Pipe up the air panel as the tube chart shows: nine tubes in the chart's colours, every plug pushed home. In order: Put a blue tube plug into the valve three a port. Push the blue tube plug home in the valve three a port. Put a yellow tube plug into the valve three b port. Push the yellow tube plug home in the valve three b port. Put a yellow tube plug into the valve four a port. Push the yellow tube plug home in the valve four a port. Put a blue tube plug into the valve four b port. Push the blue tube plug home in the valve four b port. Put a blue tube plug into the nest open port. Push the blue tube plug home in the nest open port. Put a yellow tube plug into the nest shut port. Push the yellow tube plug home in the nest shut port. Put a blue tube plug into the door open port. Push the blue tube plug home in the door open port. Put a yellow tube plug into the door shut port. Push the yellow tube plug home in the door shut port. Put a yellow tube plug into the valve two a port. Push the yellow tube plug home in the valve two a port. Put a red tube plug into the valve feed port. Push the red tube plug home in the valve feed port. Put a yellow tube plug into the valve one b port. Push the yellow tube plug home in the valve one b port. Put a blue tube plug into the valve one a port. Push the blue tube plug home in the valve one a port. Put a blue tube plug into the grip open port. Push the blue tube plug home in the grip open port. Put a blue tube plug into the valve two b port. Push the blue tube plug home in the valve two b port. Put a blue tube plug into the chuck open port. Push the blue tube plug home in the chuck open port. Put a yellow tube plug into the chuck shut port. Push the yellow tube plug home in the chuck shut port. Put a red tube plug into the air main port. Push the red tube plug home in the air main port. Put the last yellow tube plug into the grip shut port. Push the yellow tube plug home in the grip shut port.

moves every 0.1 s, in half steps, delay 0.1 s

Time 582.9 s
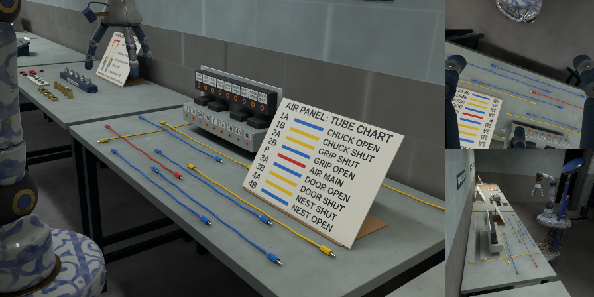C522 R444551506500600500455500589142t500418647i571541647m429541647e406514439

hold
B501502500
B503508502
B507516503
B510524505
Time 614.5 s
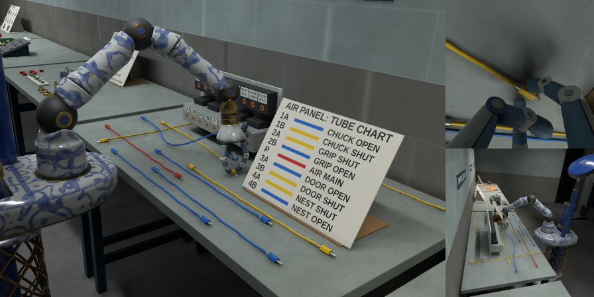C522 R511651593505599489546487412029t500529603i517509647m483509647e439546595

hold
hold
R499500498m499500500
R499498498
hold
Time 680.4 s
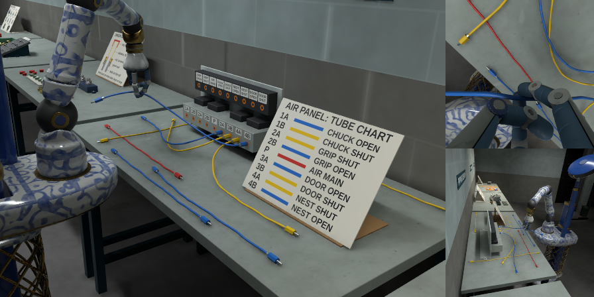C522 R424605654504600496583495445012t500529601i506502644m494503645e410521581

R475522598501526497500
R473534594499524498500
R474550585499522496500
R477566574495520493500t500500499
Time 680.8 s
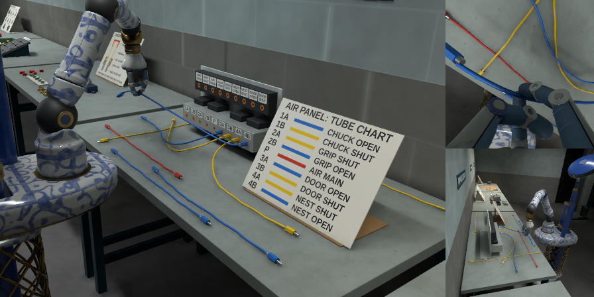C522 R420609671504600495573494432012t500528602i506503645m495503645e414528595

R479576562495518491500e501562582
R483586555493516492500
R484590546493516492500
R490596531495512493500
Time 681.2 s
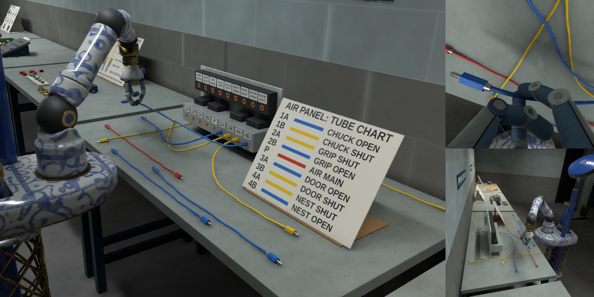C522 R415624684507599489563487423011t500529601i506502645m495502644e414542613

R497596516498506494500t500500501
R504590501
R508578493
R506556492502500499500e513516506
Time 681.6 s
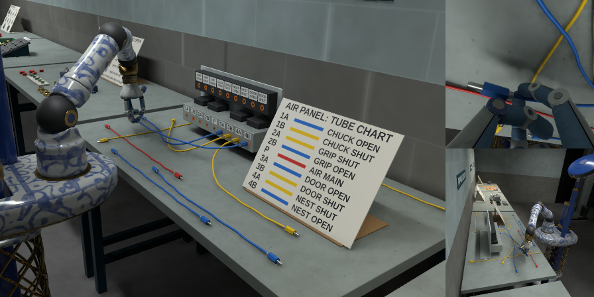C522 R414645688510598485558482420011t500529602i506502644m494502644e413553623

R504532494e511510502
R503514497t500500499
R501504497
hold
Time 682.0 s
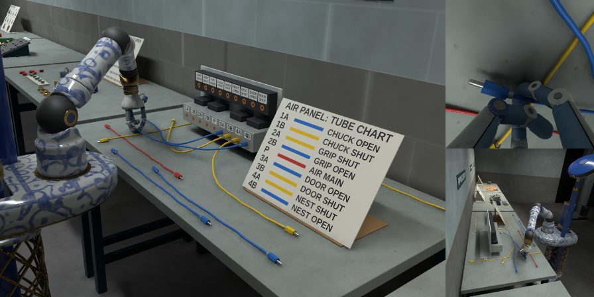C522 R415651687510598485558482420011t500529602i506502644m494502644e414555624

hold
Ri509506502m491507502
Rt500500501i511507502m489508502
hold
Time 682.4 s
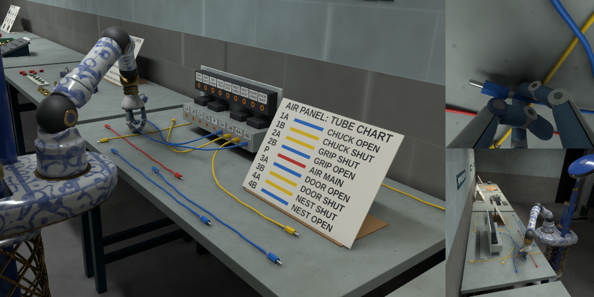C522 R415652687510598486558482420016t500529601i509505645m491504645e415555623

hold
hold
hold
Rt500500499
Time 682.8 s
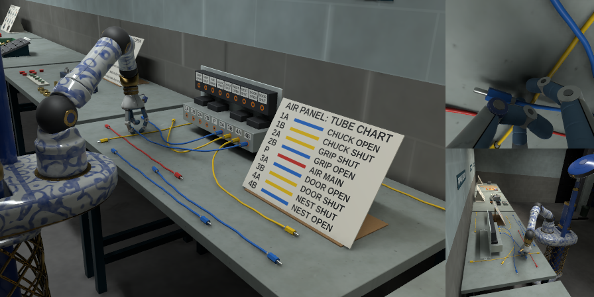C522 R415651687510598486558482420028t500528602i516509646m484509646e415555623

hold
hold
R498482501
R496466501500498500500
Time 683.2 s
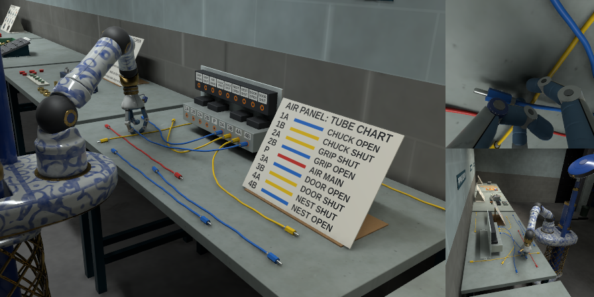C522 R415651687510598486558482420029t500529601i517509646m483510647e415555623

R494466500504482505500t500500501
R493478498506462511500
R497486497507448514500
R499494496510442516500
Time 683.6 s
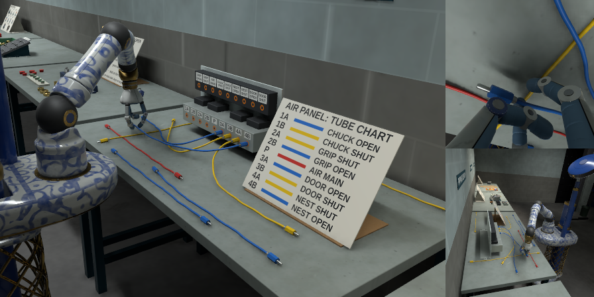C522 R413645687508599490572488432029t500529602i517509646m483510647e415551620

R499496498512438515500e538492470
R499496498513438512500
R499498498514438510500
R497498499516438509500
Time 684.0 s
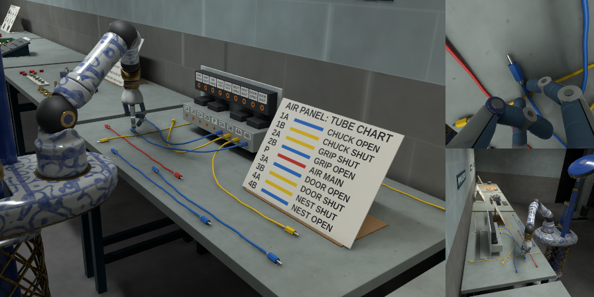C522 R413645687501600500595499469029t500529602i517509646m483510646e422549615

R497498499515438507500e541502471
R499498498517438507500
R499498496518440504500
R497498497520440504500
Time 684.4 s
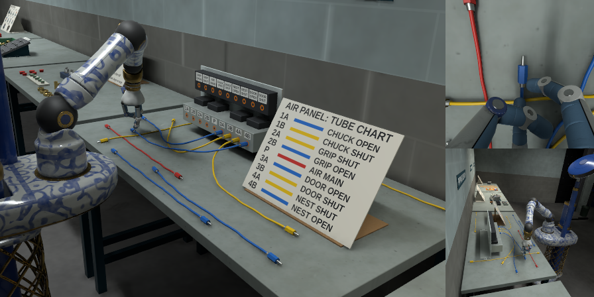C522 R412644687493599511599505514029t500529602i517509646m483510646e430548609

R497498499520438502500
R499498498522438501500e543516470
R497498499523440498500
R497500497524442496500
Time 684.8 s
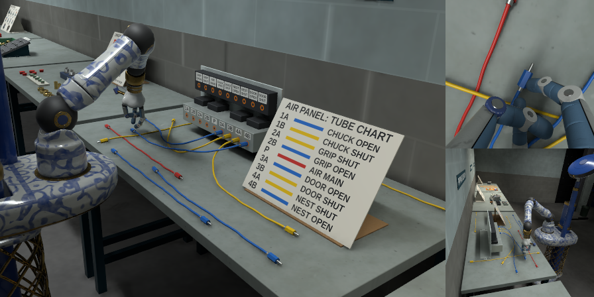C522 R412644687485596522580498560029t500529602i517509646m483510646e439551601

R497500497525442493500e538522470
R497500499525442493500
R497498499527442493500
R497500497528442490500
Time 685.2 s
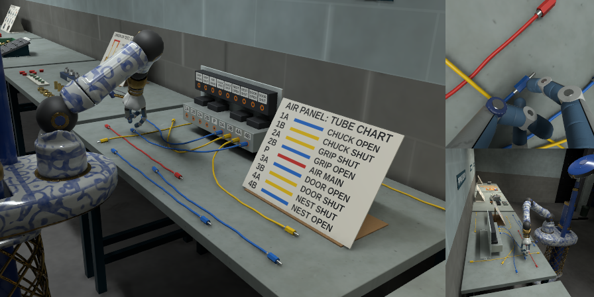C522 R411644687479592532548481586029t500529602i517509646m483510646e447555595

R497500497530444490500
R497500499530444488500
R497500499531446485500e535538473
R497500499533448484500
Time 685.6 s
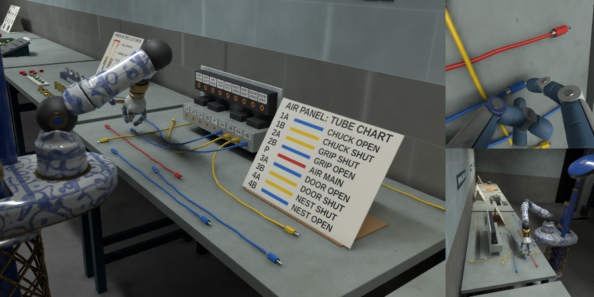C522 R410644687472587541508459591029t500529602i517509646m483510646e454561589

R495500498533448484500
R495500498534448482500
R497500499532454483500
R497500499528462484500
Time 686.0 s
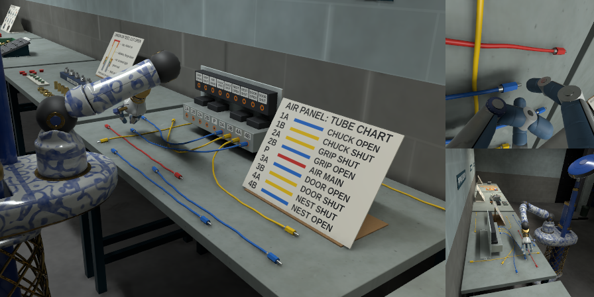C522 R409644687467581549474442578029t500529602i517509646m483510646e458567585

R497500499519474489500
R499500498512484492500
R499500498505492496500
hold
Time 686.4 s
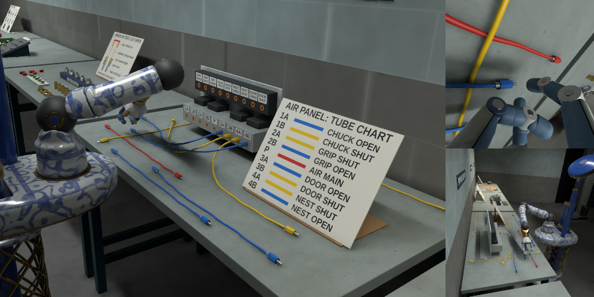C522 R409644687464577553457436564029t500529602i517509646m483510646e461572582

hold
hold
R508512506487502492500e490494525
R516522509473502482500e477486550
R519530512467502478500e465478565
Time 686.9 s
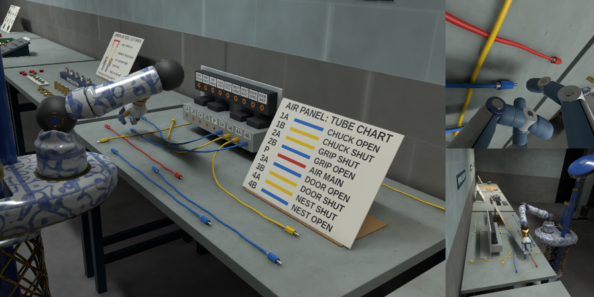C522 R410645687465579550456439566029t500529602i517509646m483510646e461572583

R518532509467504478500e462478566
R510526505477502483500
R503518503489502491500
hold
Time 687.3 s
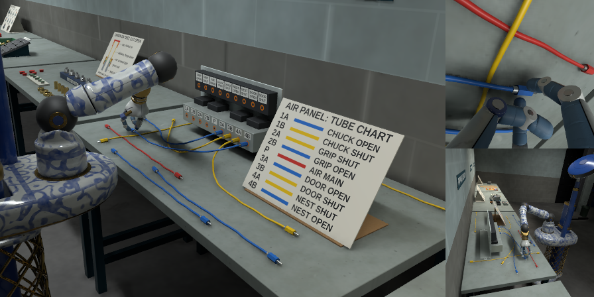C522 R413651689478592533450461577029t500529602i517509646m483510646e455569595

hold
hold
hold
Ri491495500m508495500
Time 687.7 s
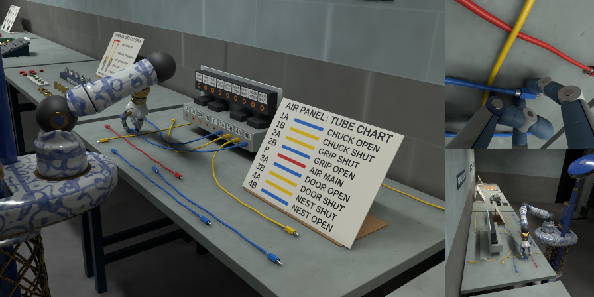C522 R413652689479593531450462578029t500529602i517509646m483510646e454569596

Ri483491491m517490491
Ri482490490m518490490
Ri481491488m519491488
Ri479496488m520495488
